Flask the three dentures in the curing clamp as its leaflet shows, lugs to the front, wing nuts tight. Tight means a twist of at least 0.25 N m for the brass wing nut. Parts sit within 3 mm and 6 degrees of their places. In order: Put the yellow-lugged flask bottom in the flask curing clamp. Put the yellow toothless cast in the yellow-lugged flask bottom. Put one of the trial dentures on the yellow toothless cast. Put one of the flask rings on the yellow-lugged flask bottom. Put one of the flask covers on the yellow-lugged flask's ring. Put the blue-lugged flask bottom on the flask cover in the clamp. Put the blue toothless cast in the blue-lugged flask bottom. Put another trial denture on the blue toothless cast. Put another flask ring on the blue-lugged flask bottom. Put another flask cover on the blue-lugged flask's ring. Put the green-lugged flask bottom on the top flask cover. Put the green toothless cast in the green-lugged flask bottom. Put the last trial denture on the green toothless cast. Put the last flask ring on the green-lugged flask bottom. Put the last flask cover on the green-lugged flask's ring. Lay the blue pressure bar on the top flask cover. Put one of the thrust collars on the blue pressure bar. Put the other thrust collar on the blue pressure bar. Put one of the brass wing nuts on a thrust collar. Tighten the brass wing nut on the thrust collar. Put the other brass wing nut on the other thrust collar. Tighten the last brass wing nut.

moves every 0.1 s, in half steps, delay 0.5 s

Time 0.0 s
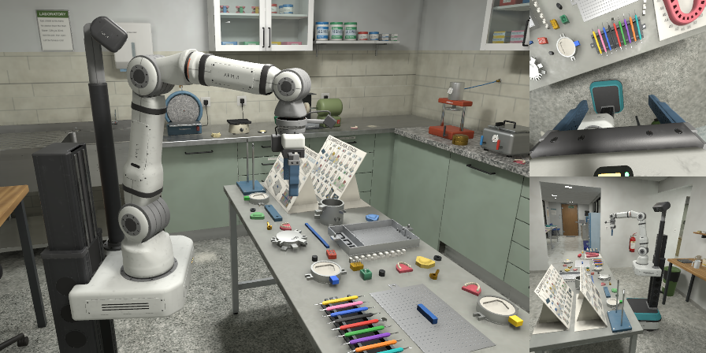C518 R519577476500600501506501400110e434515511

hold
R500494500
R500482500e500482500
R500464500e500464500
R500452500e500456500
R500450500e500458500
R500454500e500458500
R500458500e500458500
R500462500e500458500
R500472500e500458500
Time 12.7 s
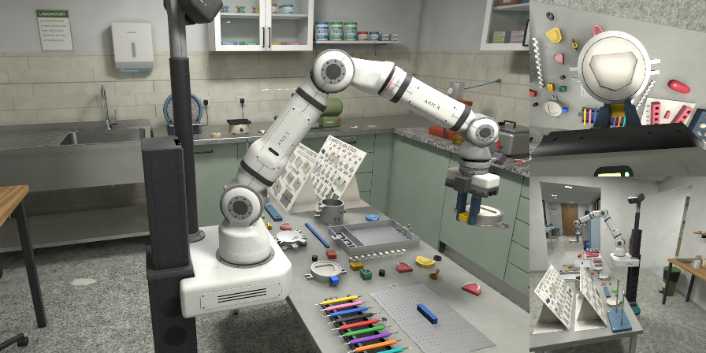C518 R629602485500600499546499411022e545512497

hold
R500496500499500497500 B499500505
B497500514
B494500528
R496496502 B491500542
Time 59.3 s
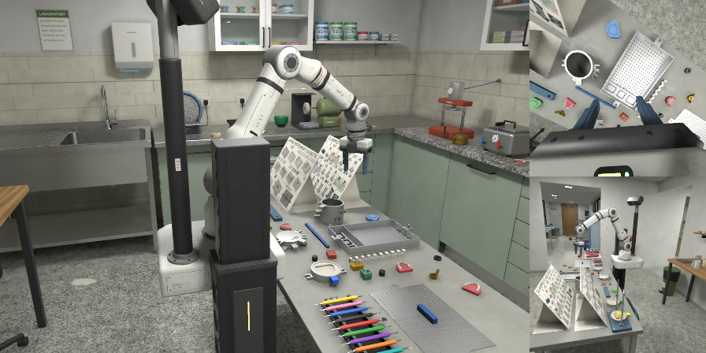C518 R592612615505600506575500433066e519509569

R562540410513582504500
R562544410516582504500
R562544413516582504500
R562546410517582505500
R562548413517582505500
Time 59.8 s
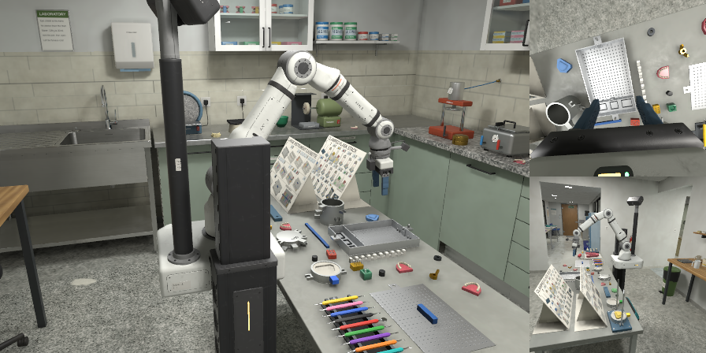C518 R609622590511599510507510401066e529513561

R563550414517580508500
R564550417517580508500
R564552417519580506500
R562554419520580508500
R562556419522580509500
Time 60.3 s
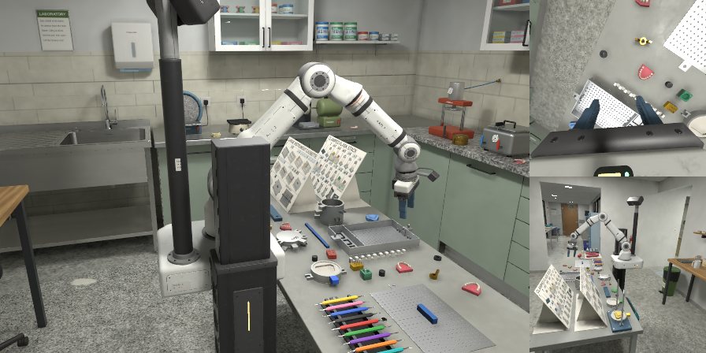C518 R626633566515598515436521426066e543522550

R562560421522580509500
R562560424522580509500
R558558431523574510500
R554554439520566511500
R541542456514550508500
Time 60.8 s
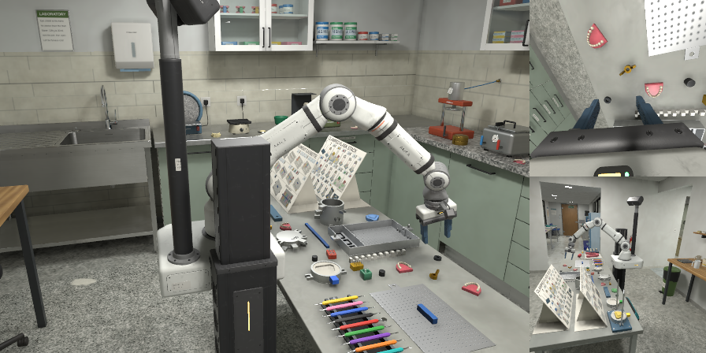C518 R644647544519596519402521495066e557537538

R525526474509532503500
R511512488503516500500
hold
R500500503500500500500
hold
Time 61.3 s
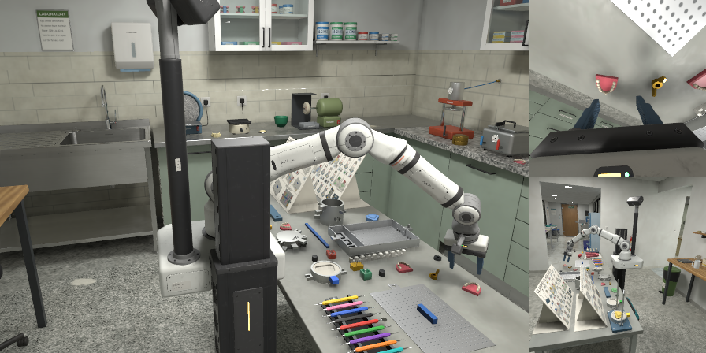C518 R660663524523594523422504562066e568561526

hold
hold
R497516500500504500497
R496530499500506500500
R497538500500504500500
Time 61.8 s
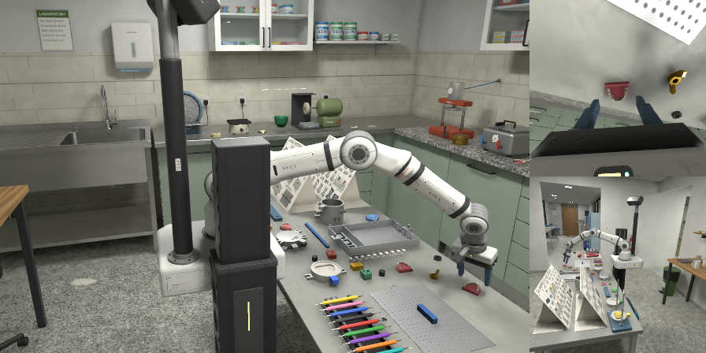C518 R664667521525594523432500573066e569566524

R500534500
R500526500
R500516500
R500506500
hold
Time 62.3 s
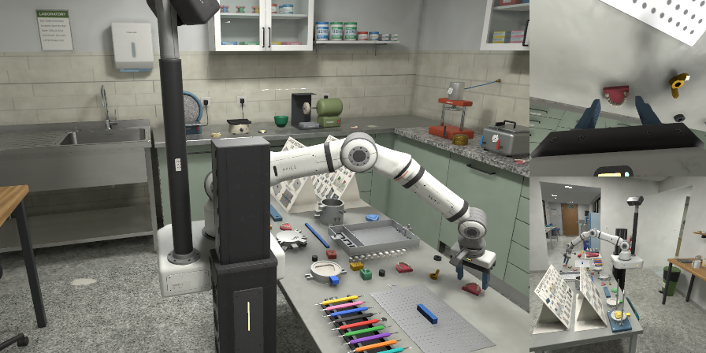C518 R663671521525594523434500575063e570568524

hold
R500500500500500500460
R500500500500500500460
R500500500500500500460
R500498500500500500460
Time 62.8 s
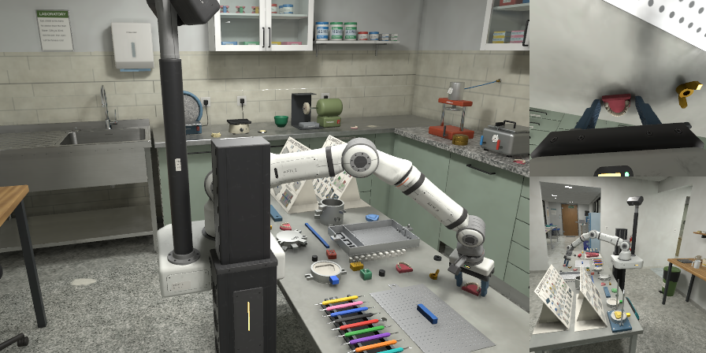C518 R663676521526594522434500575063e571572524

R500498500500500500460
R500500500500500500490
R500500500500500500490
R500500500500500500490
hold
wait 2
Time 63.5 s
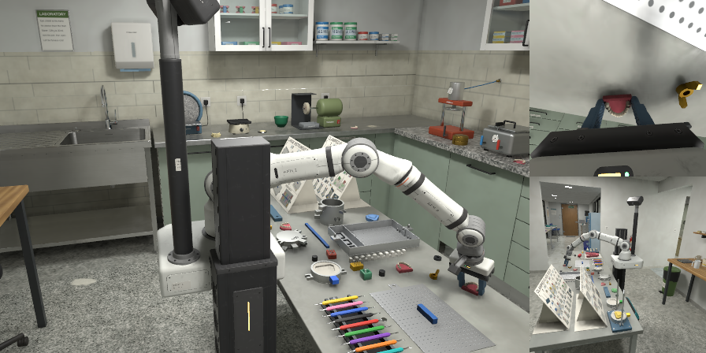C518 R663676521526594523434500575048e571572524

hold
R499476501
R500452503
R495440509497496500500
R484444520494490500500
R470440544490478499500
R454434564487468499500
R443430578486462501500
R438430584485458502500
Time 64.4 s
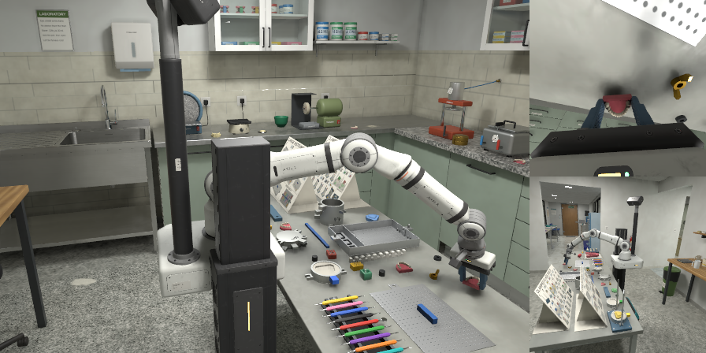C518 R663669521526594522434500575048e570568524

R437430589485458502500
R437430589485458502500
R435432587486458503500
R434432586486458503500
R434432586487458505500
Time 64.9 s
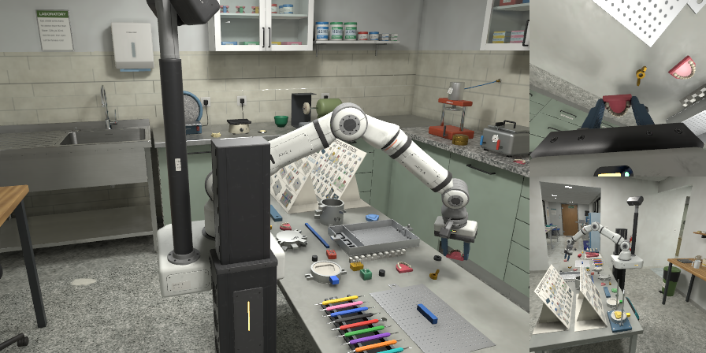C518 R652652536522596518417508555048e563548532

R434432589487456505500
R434434589489456506500
R434434589489458506500
R434432586490458505500
R434432586490456505500
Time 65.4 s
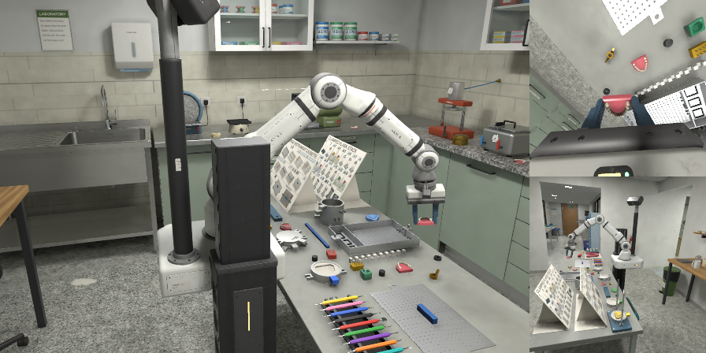C518 R634634559515598512402513518048e549528546

R432432587492456506500
R435434587492458509500
R439438580492462509500
R447444571493466507500
R461458554496474504500
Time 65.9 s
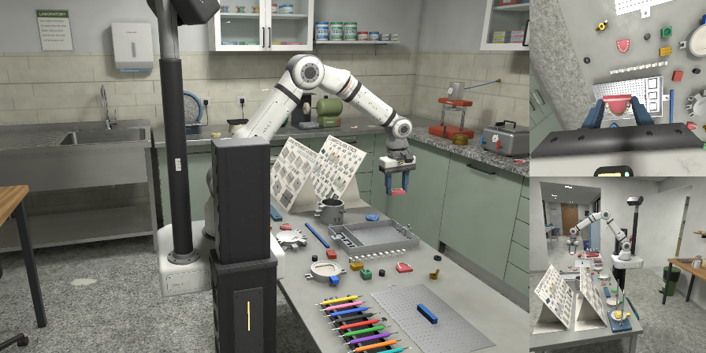C518 R616616582508599506403509477048e534515557

R477474533499482504500
R491488516
hold
R500500500500500500500
hold
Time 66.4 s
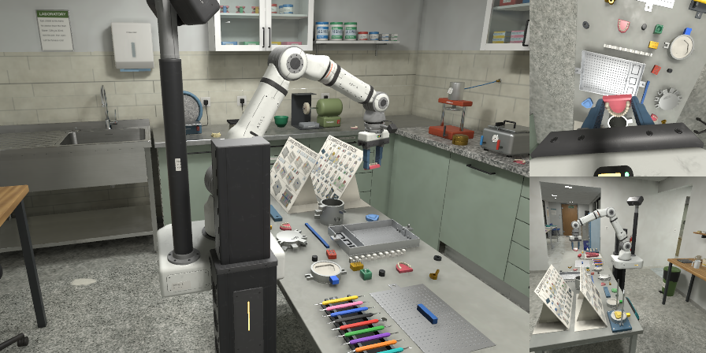C518 R600600602501600500417501444048e521509564

hold
B499500505
B495500517
B492500531
R500500500 B492500537
B495500530
hold
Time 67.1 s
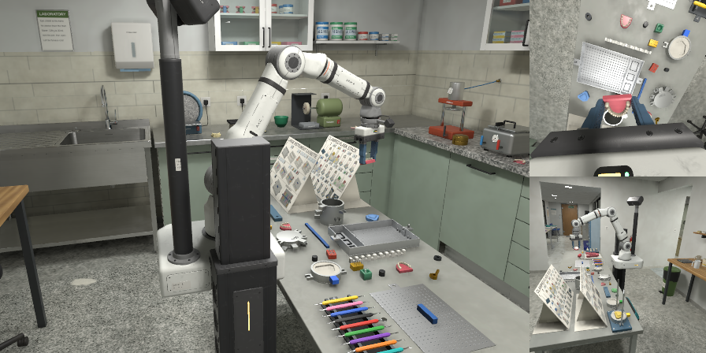C518 R598598605500600500420500440048e520509566

hold
R501500499
hold
hold
R500500500
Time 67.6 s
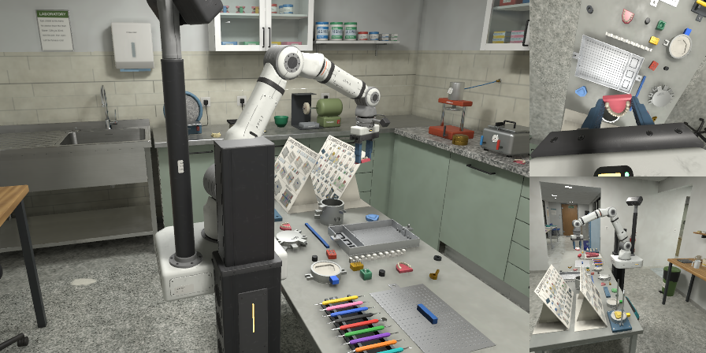C518 R594598609500600500424500436048e518509565

hold
hold
hold
B501500500
B504500501
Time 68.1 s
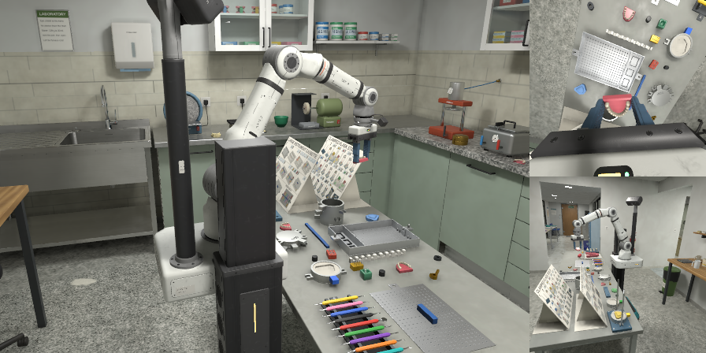C518 R593598611500600500424500434048e518509566

B508500502
B513500504
B519500506
B524500508
B528501511
B533501515
B538501517
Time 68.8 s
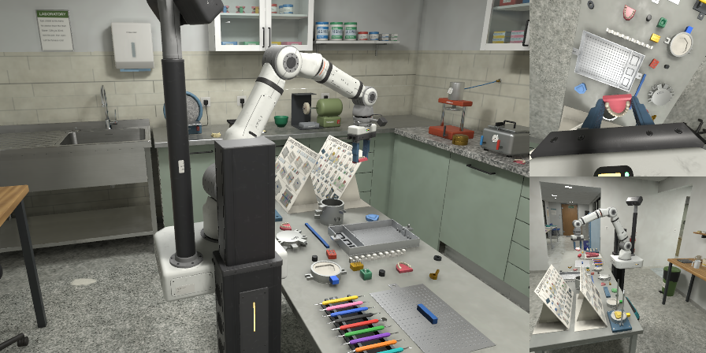C518 R592598612500600500424500434048e517509567

B541501518
B545501520
R500500500 B548502521
B551502521
B553502521
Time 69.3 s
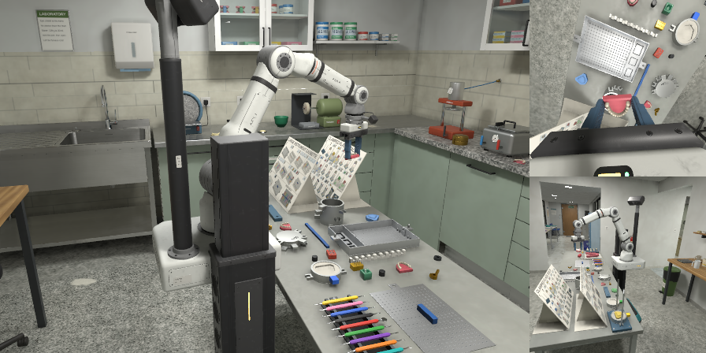C518 R587598626500600500425500434048e512509580

B555502522
B556503522
B557503521
B557503520
B557503519
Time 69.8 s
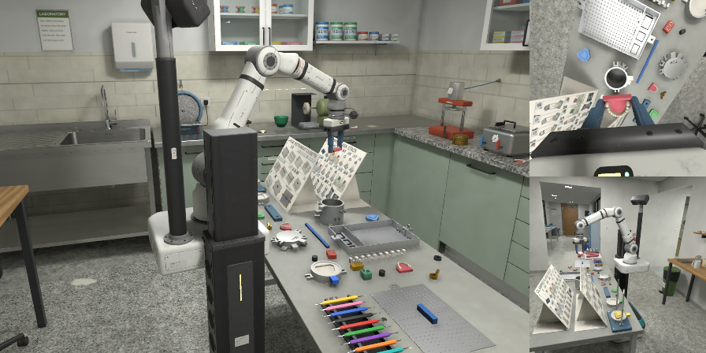C518 R574598653500600500428500431048e501509605

B557503517
B556503516
R500500500 B554503514
B552503512
B550503509
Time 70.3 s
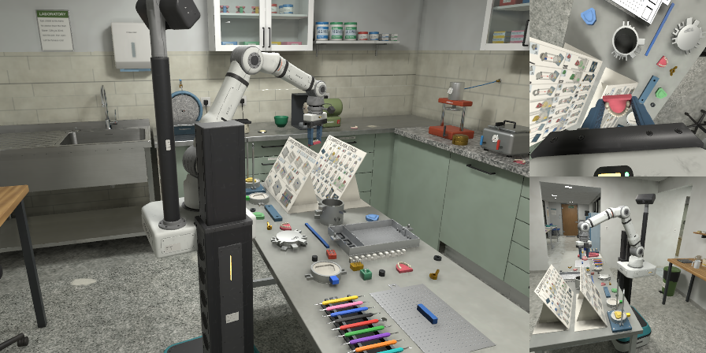C518 R557598687500600500431500427048e487509634

B547503508
B543503506
B540503503
B536503501
B531502500
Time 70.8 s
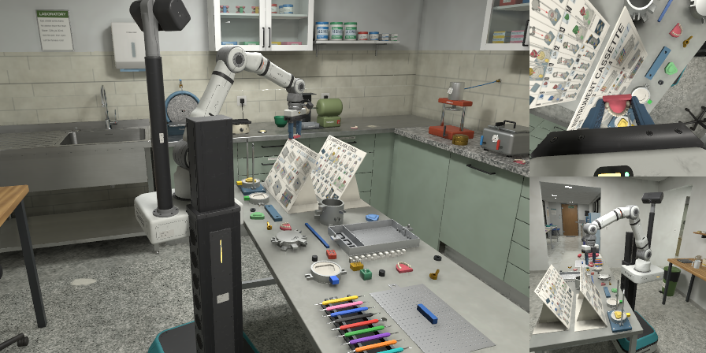C518 R537598719500600500436500423048e471509662

B527502499
B523503499
B518503499
B512503498
B507503498
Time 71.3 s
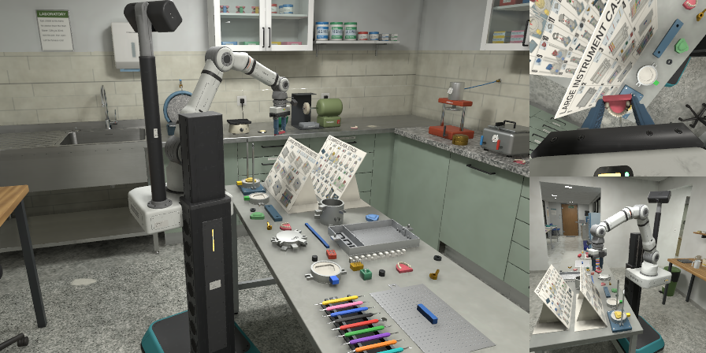C518 R521598743500600500439500421048e457509683

B502503496
B496503488
B491503475
R503498493 B485503463
B480503449
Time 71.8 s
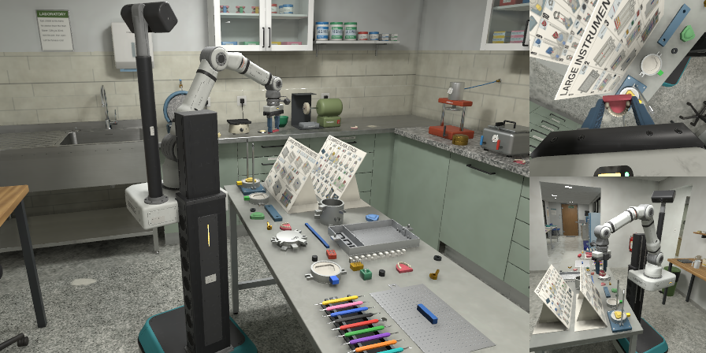C518 R515598753500600500440500420048e451509693

R503500498 B475503437
B472502428
R502500499 B469502418
B467503409
R500500497 B466504403
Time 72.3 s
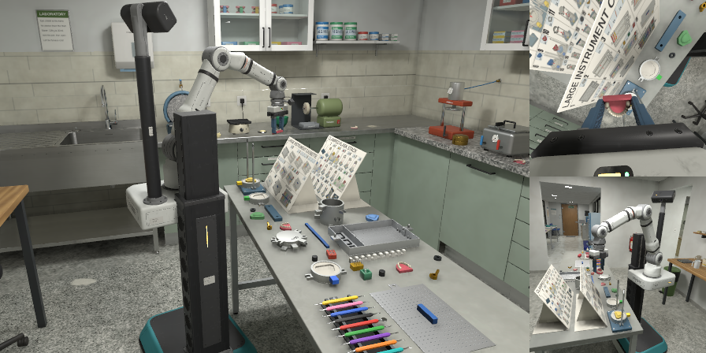C518 R522598744500600500436500423048e455509688

B468502401
B469504402
R500502503 B468508411
B473506421
R499498502 B479504433
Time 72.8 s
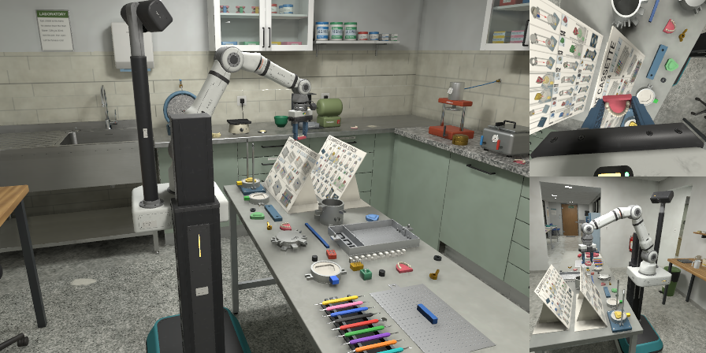C518 R547598705500600499421499439048e470509665

R507508513 B482508451
R494498504 B485510471
B491510480
hold
R502504505
